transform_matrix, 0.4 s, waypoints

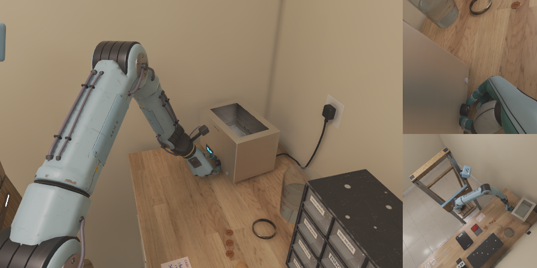R 683 457 34, 68 53 -50, 13 -77 -63, 12, tips 15 28 124, 15 66 126, 6 43 74, -10 40 66, -21 39 60. Camera 358 -433 785, 24 80 -55, 96 -28 1
matrix: 0.717 0.132 0.685 0.683 -0.363 -0.768 0.527 0.457 0.596 -0.626 -0.503 0.034; gripper: 0.012; thumb: 0.015 0.028 0.124; index: 0.015 0.066 0.126; middle: 0.006 0.043 0.074; ring: -0.010 0.040 0.066; little: -0.021 0.039 0.060

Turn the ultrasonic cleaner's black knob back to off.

matrix: 0.717 0.132 0.685 0.683 -0.362 -0.768 0.527 0.457 0.596 -0.626 -0.503 0.034; gripper: 0.000; thumb: 0.017 0.048 0.118; index: 0.019 0.043 0.118; middle: 0.006 0.043 0.072; ring: -0.010 0.040 0.064; little: -0.021 0.039 0.058
